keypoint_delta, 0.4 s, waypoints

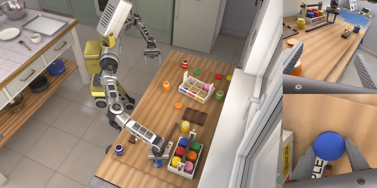R 42 1302 647, 0 100 0, -100 0 0, 50. L 35 1124 1333, 4 17 -98, -100 0 -4, 90. Base. Camera 1328, -3 74 67, 100 4 0

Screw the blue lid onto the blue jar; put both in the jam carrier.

R499479500490500505510500496 B500500500
